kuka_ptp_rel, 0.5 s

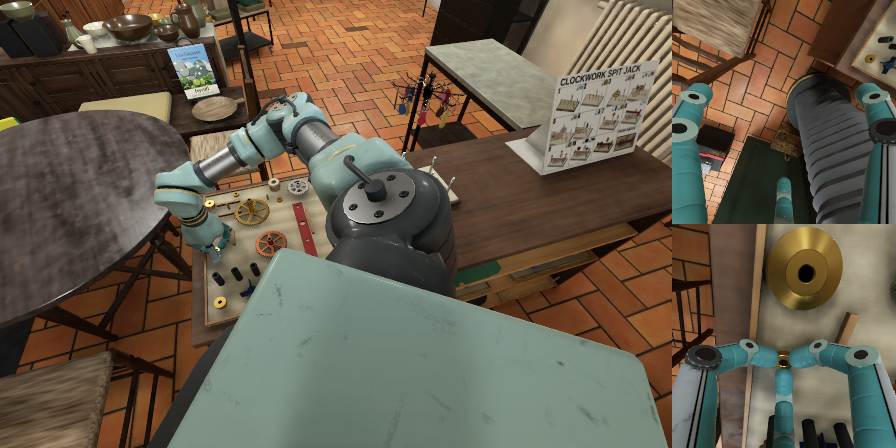R joints 67 52 -93 92 -130 83 3, 480 -333 9, 0 0 -100, -96 -28 0, 12, tips 0 -15 132, 12 7 132, -12 7 132. L joints 112 20 -93 91 -107 115 -57, 488 56 375, 0 0 -100, 0 -100 0, 142, tips 0 82 147, 71 -41 147, -71 -41 147. Torso joints 385. Base. Head -71 53. Camera 50 -71 652, 19 -57 -80, -95 -33 0

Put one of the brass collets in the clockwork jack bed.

R: PTP_REL {A1 6.97, A2 4.15, A3 0.12, A4 7.39, A5 0.98, A6 7.57, A7 -1.16}
R: GRIP(0.0)
L: PTP_REL {A1 0.02, A2 0.08, A3 0.04, A4 0.17, A5 0.00, A6 -0.01, A7 0.10}
